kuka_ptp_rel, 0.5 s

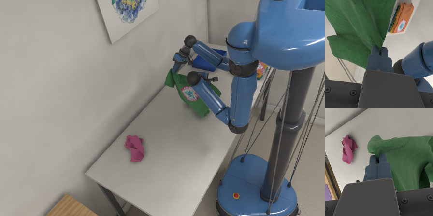R joints -13 22 106 13 -97 33, 606 -40 1162, 43 34 -84, -15 -89 -44, 4. L joints -12 -5 134 48 -107 43, 353 -6 1161, 2 -74 -67, 11 -67 74, 2. Torso joints 842. Base. Camera -182 1037 2086, 49 -55 -68, -83 -54 -16

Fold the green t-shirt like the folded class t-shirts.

R: PTP_REL {A1 5.59, A2 2.28, A3 10.88, A4 9.51, A5 -1.03, A6 -6.01}
R: GRIP(5.7)
L: PTP_REL {A1 0.63, A2 8.00, A3 4.71, A4 14.97, A5 -0.52, A6 11.27}
L: GRIP(0.2)
